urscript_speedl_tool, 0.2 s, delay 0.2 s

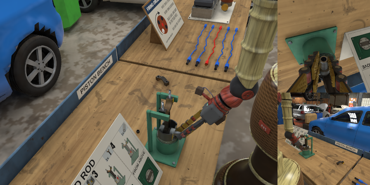R 127 699 575, -62 78 2, -40 -29 -87, 19. Base. Camera 814, -3 65 76, 100 5 0

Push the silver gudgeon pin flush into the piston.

speedl(in_tool([-0.003, -0.001, 0.004, -0.27, -0.01, 0.18]), a=5)
rq_move(235)
set_base([0.000, 0.000, 0.00])
